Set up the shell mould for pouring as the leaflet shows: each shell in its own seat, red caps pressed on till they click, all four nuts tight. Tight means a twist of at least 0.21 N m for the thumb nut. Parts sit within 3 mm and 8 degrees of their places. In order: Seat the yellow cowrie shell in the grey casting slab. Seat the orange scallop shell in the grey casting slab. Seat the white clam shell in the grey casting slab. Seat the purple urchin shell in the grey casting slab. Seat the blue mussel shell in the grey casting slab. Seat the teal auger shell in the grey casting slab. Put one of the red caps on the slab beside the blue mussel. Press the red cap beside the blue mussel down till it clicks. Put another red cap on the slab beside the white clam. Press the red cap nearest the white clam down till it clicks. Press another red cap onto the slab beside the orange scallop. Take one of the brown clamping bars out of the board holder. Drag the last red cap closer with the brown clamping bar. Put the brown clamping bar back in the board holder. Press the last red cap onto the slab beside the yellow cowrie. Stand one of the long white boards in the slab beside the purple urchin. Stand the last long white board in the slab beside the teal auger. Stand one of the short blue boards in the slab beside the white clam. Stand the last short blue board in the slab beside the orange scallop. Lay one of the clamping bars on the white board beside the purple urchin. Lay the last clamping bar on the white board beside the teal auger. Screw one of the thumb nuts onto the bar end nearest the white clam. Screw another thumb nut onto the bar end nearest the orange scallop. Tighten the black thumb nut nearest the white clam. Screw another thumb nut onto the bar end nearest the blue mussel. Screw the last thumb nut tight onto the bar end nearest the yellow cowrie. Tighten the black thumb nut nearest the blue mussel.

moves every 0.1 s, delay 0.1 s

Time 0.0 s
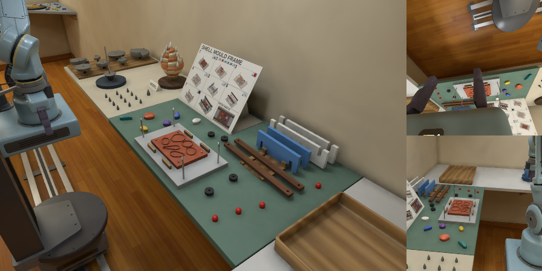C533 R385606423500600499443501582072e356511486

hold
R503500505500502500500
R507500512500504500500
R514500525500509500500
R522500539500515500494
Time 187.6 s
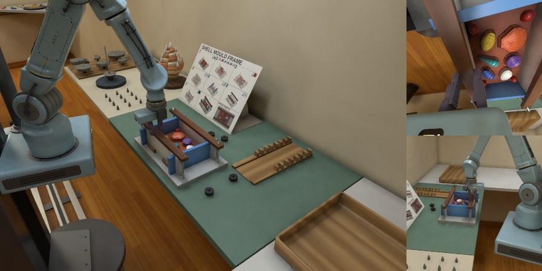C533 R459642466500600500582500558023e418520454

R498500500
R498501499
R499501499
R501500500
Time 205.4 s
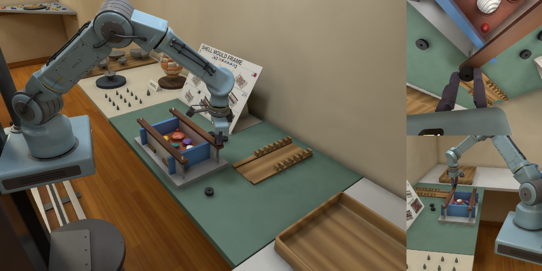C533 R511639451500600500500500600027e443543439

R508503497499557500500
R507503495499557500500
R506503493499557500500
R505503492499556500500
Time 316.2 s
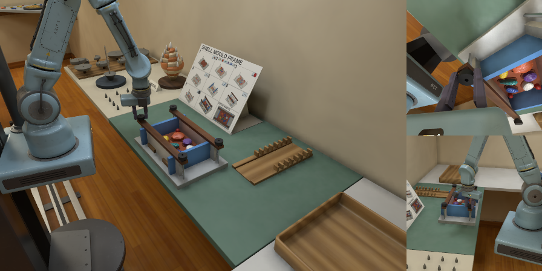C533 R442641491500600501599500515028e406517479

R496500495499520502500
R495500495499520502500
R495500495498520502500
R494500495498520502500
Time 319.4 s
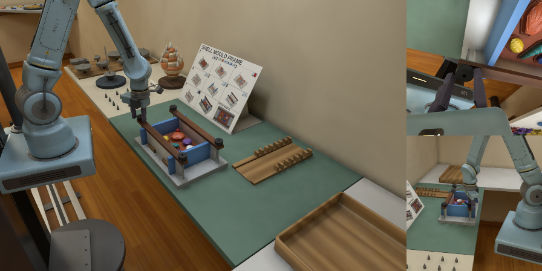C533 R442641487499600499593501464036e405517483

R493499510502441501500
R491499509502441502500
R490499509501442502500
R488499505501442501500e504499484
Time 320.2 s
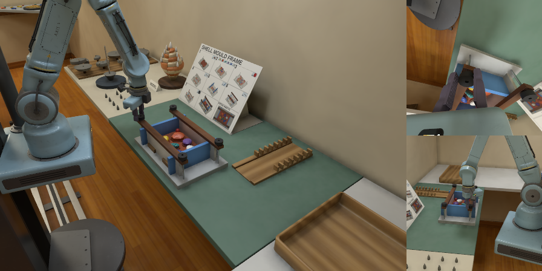C533 R438641494498600500533500594029e408516473

R499499499500500500500
hold
hold
R500499499500505500500
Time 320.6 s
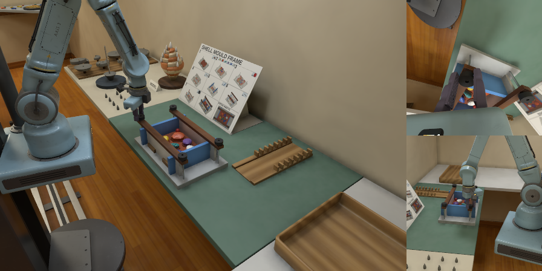C533 R438641494498600500531500595028e408516473

R500499499500509500500
R500499499499507500500
hold
hold
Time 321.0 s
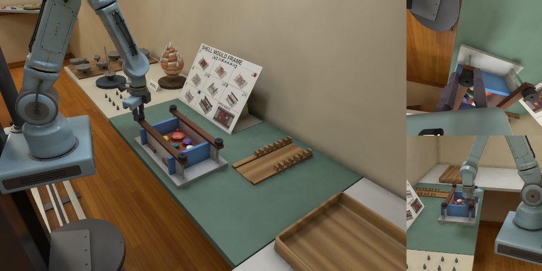C533 R438641494498600500539500592028e408516473

R500499498500507501500
R501499498499512501500
R501499498499514500500
R501499497499514500500
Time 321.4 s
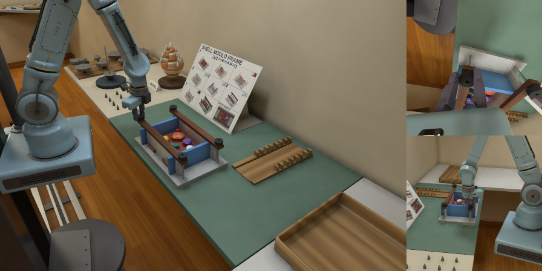C533 R438641494498600501549500587028e408516474

R500499497499509500500
hold
hold
R500499497499509500500
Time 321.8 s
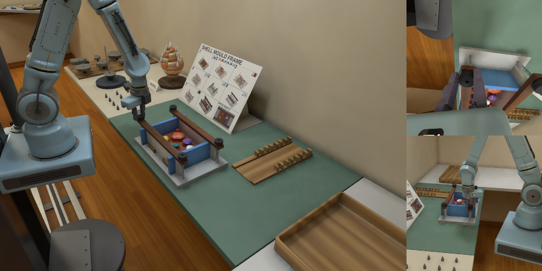C533 R439641494498600501557500582028e408516475

R501499497499517500500
R501500497499520501500
R500500496498520501500
R500500495498521501500
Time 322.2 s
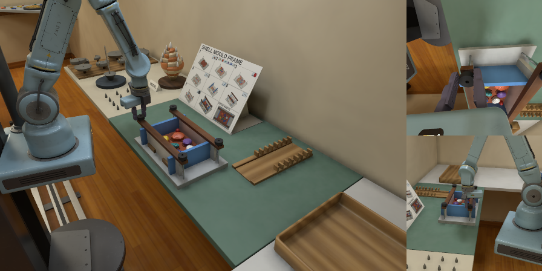C533 R440641494498600501575500567028e408517476

R499500495498521501500
R498500494498521501500
R497500494498520501500
R497500494498520502500
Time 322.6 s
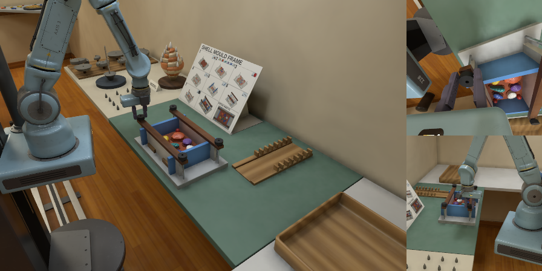C533 R441641493499600501591500542027e407517478

R496500493498521502500
R495500493498521502500
R494500493498520502500
R493500493498520502500
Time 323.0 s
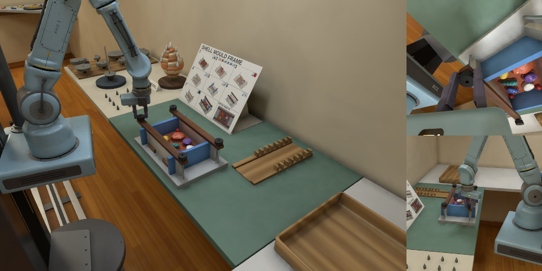C533 R442641492500600501599500513027e406517479

R493500493498521502500
R493500493499520502500
R492500494499520503500
R492500494499520503500
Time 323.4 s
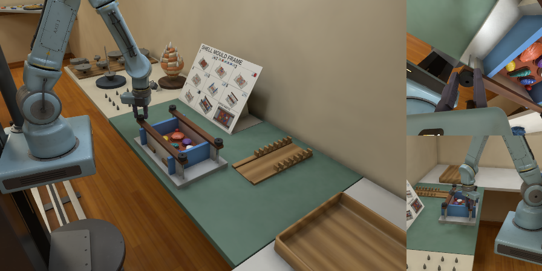C533 R442641491500600501599500484027e405517481

R491500494499520503500
R490500494498521503500
R489500495498521503500
R489500496499520503500
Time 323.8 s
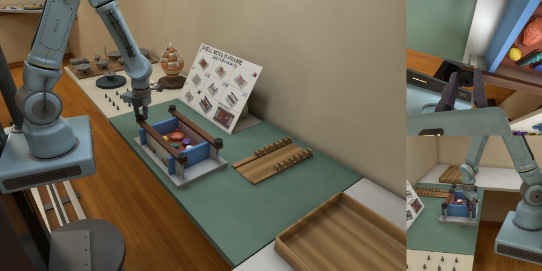C533 R442641489500600500589500455027e404517483

R490500497499520503500
R489500497499520503500
R488500498499520503500
R488500499499520503500
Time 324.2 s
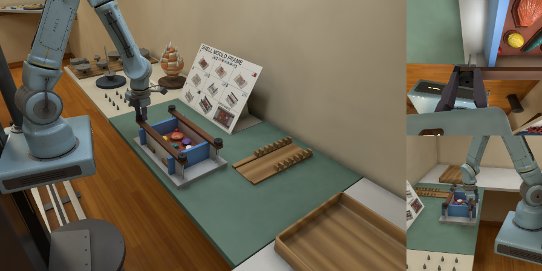C533 R442641488500600500572500431027e403517485

R487500499500520503500
R486500500500520503500
R486500501499519503500e496499503
R486500501500519503500e496499503
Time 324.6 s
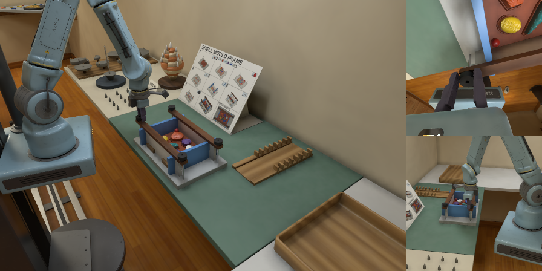C533 R441641487501600500548500412027e402517487

R486500502500519503500e496500505
R487500503500520503500e495500506
R487500504500518503500
R487500504500511503500
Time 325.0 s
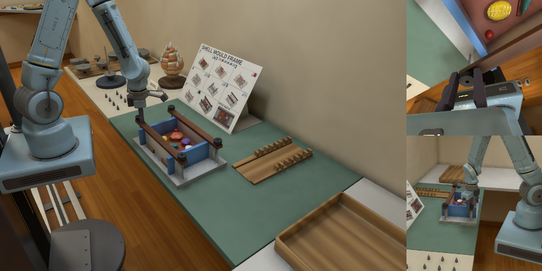C533 R440641486501600500521500402027e401517489

hold
hold
R486500507501499504510
R485500508501495504508
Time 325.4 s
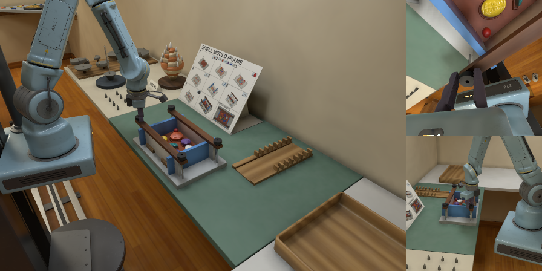C533 R440641486501600500514500401027e400518490

R489500508501475503500
R501500508502453502500
R503500510503443501500
R502500511504441501500
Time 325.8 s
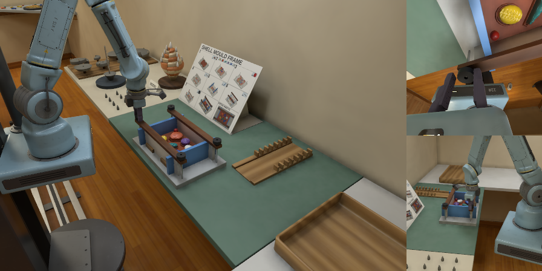C533 R439641486498600499557500418035e401517488

R501500512503442501500
R500500513503441501500
R498500514503441501500
R495500512503441501500
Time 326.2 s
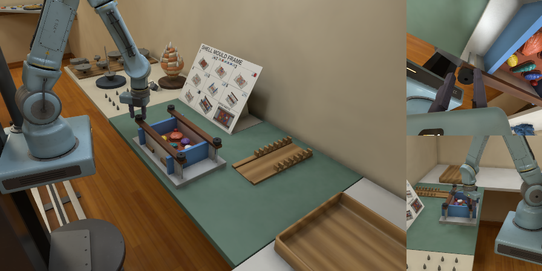C533 R440641490498600500600502491035e404517482

R494500510502442501500e507499485
R494500508502442501500e507500485
R494500505502442500500
R493500502502446500464
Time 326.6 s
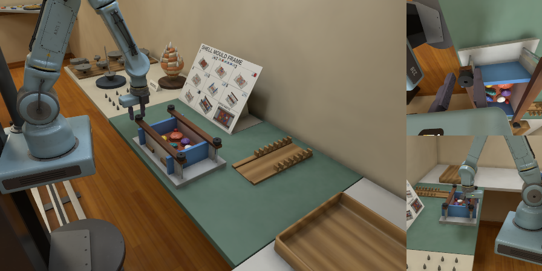C533 R438641494497600500570502571035e407517477

R495499501501467500500
R499499501501488500500
hold
hold
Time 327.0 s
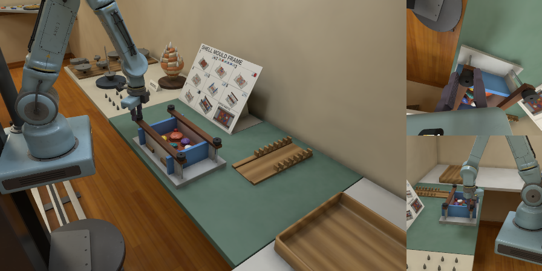C533 R436641494497600500536501593028e408516473

hold
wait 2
R503500503500506499500
R503500502500512499500
R503500501500514500500
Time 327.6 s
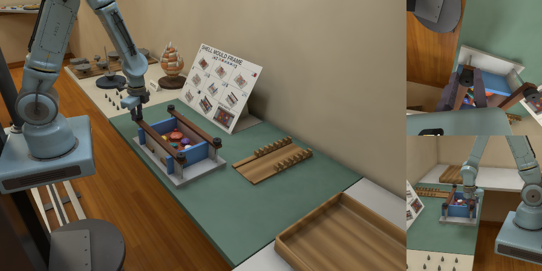C533 R436641494497600500541501591027e407516474

R503500501500514500500
R502500501500509500500
hold
hold
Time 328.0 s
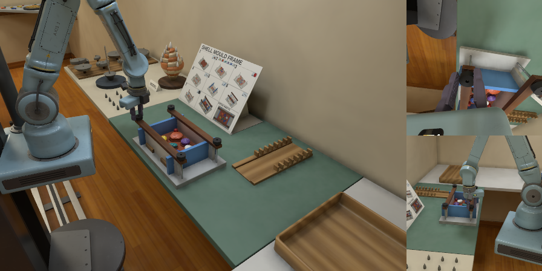C533 R437641494497600501554501584027e407516474

R502500500499507500500
R502500500499513500500
R502500499499515500500
R502500499499513500500
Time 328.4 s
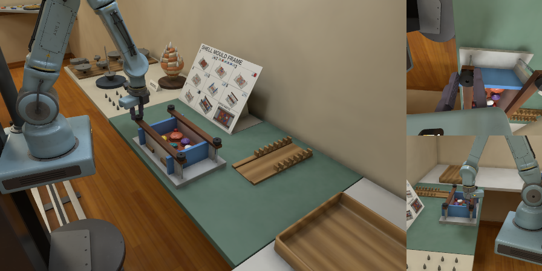C533 R437641494497600501564501577027e407516475

R501500499499508500500
hold
R500500499499501500500
hold
R500500499499502500500
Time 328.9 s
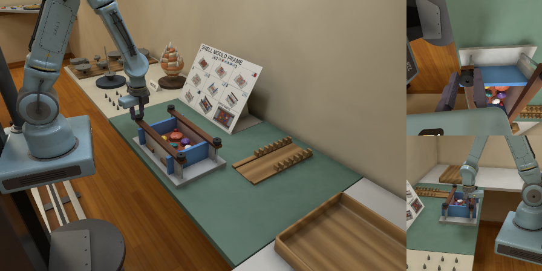C533 R437641493497600501571501570027e407516476

R500500499499508500500
R501500498499516501500
R501500497499519501500
R500500497498520501500
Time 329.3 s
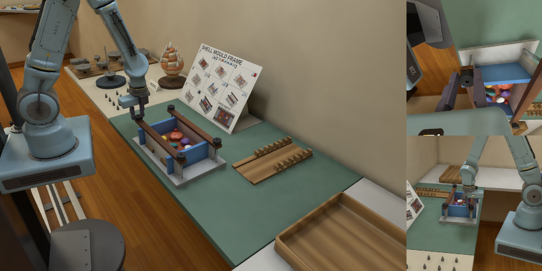C533 R438641493498600501579501561027e406516476

R499500496498520501500
R499500496498520501500
R498500495498520502500
R497500495498520502500
